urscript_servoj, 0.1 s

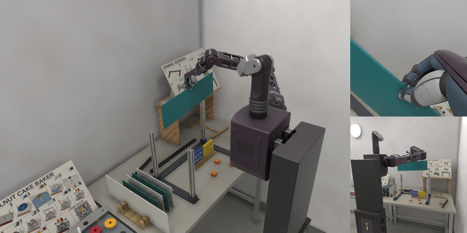R joints 107 60 -84 102 86 -70 35, 536 -212 524, 3 14 -99, 98 20 6, 0, tips 13 35 105, 19 46 105, 3 45 105, -10 42 102, -23 42 92. Torso joints 843. Base. Camera -361 849 1157, 60 -63 -50, -75 -66 -7
servoj([1.8603, 1.0491, -1.4726, 1.7732, 1.5076, -1.2214, 0.6072])
rq_move(255)
set_thumb([0.013, 0.035, 0.105])
set_index([0.019, 0.046, 0.105])
set_middle([0.003, 0.045, 0.105])
set_ring([-0.010, 0.042, 0.102])
set_little([-0.023, 0.042, 0.092])
set_torso([0.843])
set_base([0.000, 0.000, 0.0000])

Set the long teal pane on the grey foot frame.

servoj([1.8197, 1.0009, -1.4779, 1.6716, 1.4961, -1.1811, 0.5454])
set_thumb([0.011, 0.064, 0.088])
set_index([0.016, 0.026, 0.095])
set_middle([0.004, 0.039, 0.102])
set_ring([-0.009, 0.036, 0.099])
set_little([-0.022, 0.041, 0.092])
set_base([0.000, 0.000, -0.0004])
